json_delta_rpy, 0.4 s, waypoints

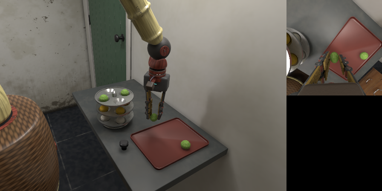R 569 -168 872, 0 0 -100, 50 -86 0, 30. Base. Camera 87 -620 1323, 59 64 -49, 75 -66 4

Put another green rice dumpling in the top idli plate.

{"arm": {"position": {"x": -47.8, "y": 78.4, "z": 69.6}, "rotation": {"roll": 0.0, "pitch": 0.3, "yaw": 11.6}, "grip": 0.21}, "base": {"forward": 0.2, "left": 0.2, "turn_left": 0.0}}
